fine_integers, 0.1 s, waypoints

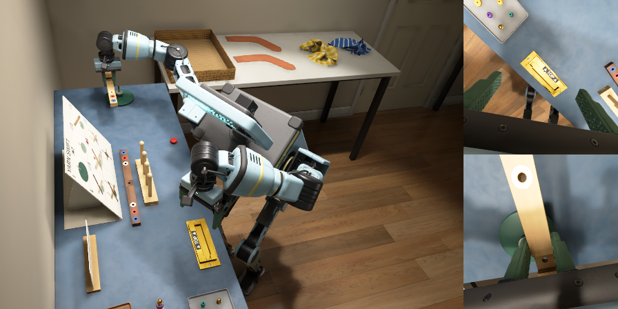R 142 -760 116, -1 1 -100, 83 -56 -1, 30. L 556 131 265, 0 0 -100, 0 -100 0, 110. Base. Camera 1160 573 1147, -65 -39 -65, -60 79 12
14157,-75951,11579,-27628,-14709,41,2958,55639,13065,26493,31414,14,-1,11000,0,0,0

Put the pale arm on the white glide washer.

13202,-77680,10722,-27701,-14623,68,34,55642,13095,26493,31416,14,-4,11000,19,9,6
